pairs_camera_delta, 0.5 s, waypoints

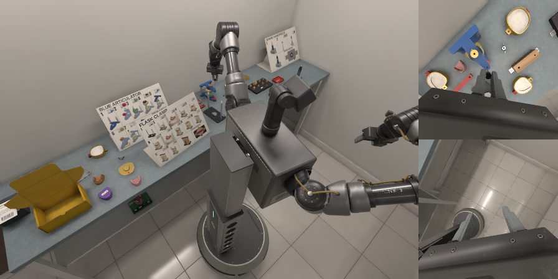R 713 9 976, 8 29 95, 98 14 -12, 62. L 44 -444 1563, 3 49 87, 96 21 -16, 12. Base. Camera 1102, 0 -65 -76

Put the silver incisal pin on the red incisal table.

R: position x=+0 y=+0 z=+0 | L: position x=-1 y=+4 z=+5 rotation rx=+0.1 ry=-0.1 rz=+0.0 grip=-12 | base forward=+0 left=+0 turn_left=+0.0
